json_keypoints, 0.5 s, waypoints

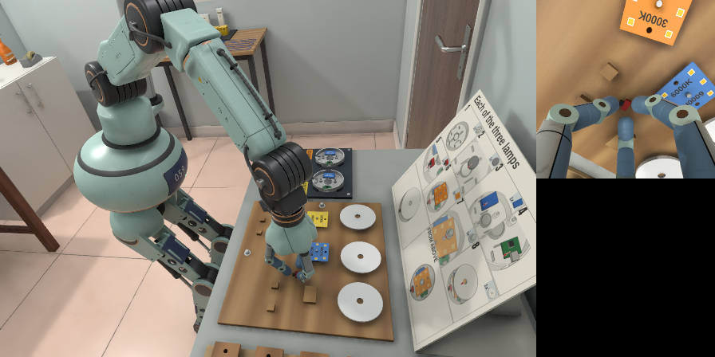R 477 -350 30, -1 0 -100, 97 23 -1, 17, tips 0 -17 147, 14 8 147, -14 8 146. Base. Camera 596 -784 617, -25 75 -61, 97 20 -14
{"arm": {"points": [477.8, -350.1, 150.5, 459.3, -354.4, 30.6, 495.0, -345.8, 30.4], "thumb": [0.0, -16.8, 146.5], "index": [13.9, 8.3, 146.8], "middle": [-13.9, 8.3, 146.4]}, "base": [0.0, 0.0, 0.000]}

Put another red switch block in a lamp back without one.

{"arm": {"points": [477.4, -350.4, 141.9, 458.7, -354.8, 22.0, 494.8, -346.1, 21.8], "thumb": [0.0, -16.9, 146.5], "index": [14.2, 8.5, 147.0], "middle": [-14.0, 8.5, 146.3]}, "base": [0.1, -0.2, 0.000]}
